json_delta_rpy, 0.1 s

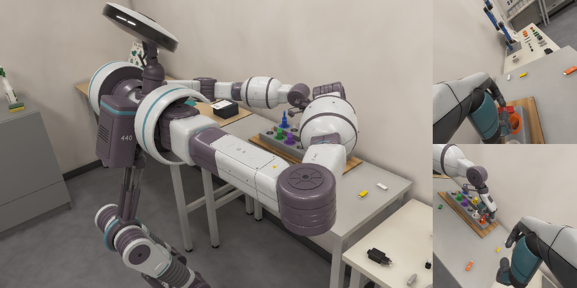R 531 -404 324, 0 0 -100, 97 25 0, 15, tips 24 33 133, 26 83 136, 9 54 93. L 758 -192 136, 9 2 -100, -37 93 -2, 4, tips 25 -39 133, 27 -72 136, 9 -56 79. Base. Camera -432 -1093 1008, 49 72 -50, 79 -61 -9

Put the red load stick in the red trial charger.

{"left": {"position": {"x": 10.1, "y": -0.1, "z": 1.3}, "rotation": {"roll": 0.7, "pitch": -3.5, "yaw": -5.2}, "grip": 0.00}}
